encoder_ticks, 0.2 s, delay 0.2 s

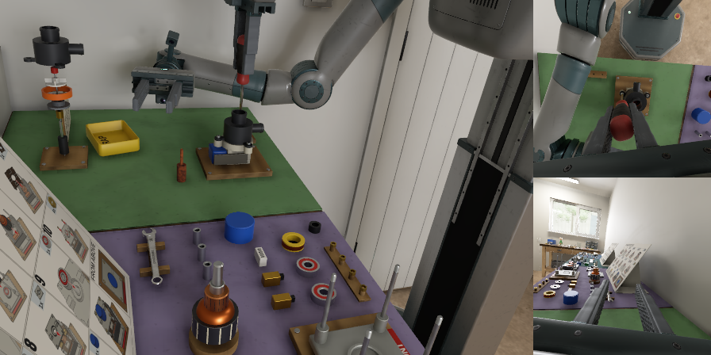R joints 23 8 15 74 92 -92 98, 655 -155 154, 26 97 0, 97 -26 0, 50. L joints 91 -13 -99 87 91 -81 -67, 462 -222 211, 1 0 -100, -22 98 0, 29. Torso joints 870. Base. Camera 734 712 484, -31 -82 -48, -95 30 10
2305,2138,2216,2890,3091,1006,3162,50,3088,1900,918,3038,3088,1131,1281,29,870,0,0,2048

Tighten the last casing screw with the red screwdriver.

2306,2139,2216,2890,3091,1005,3163,50,3076,1902,921,3041,3077,1129,553,0,869,0,0,2048
